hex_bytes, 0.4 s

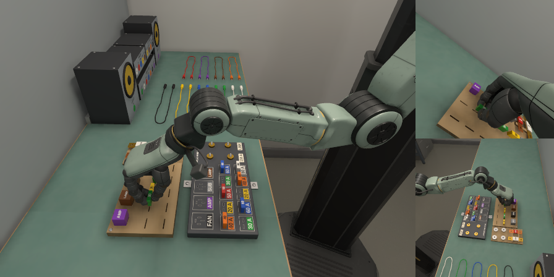R -128 466 355, -5 100 0, -100 -5 1, 2, tips 19 45 148, 31 67 150, 8 67 150, -13 49 73. Base. Camera 525, 1 63 77, 100 -2 0

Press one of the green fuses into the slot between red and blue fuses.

66B49269C800800800FFF8008008008008008008008008008008117D4800800800
